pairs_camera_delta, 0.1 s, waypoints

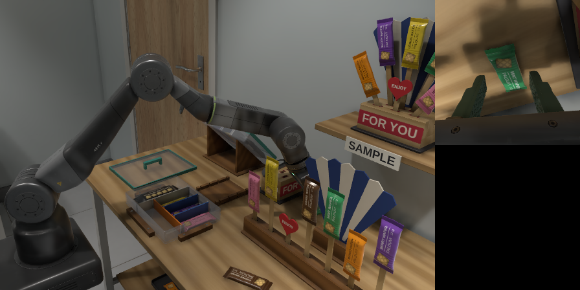R 270 151 1092, 41 79 46, -22 -40 89, 53. Base. Camera 628, 1 -91 -41

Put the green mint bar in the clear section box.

position x=+1 y=+3 z=+1 rotation rx=-0.2 ry=-0.3 rz=-0.1 | base forward=+0 left=+0 turn_left=+0.0
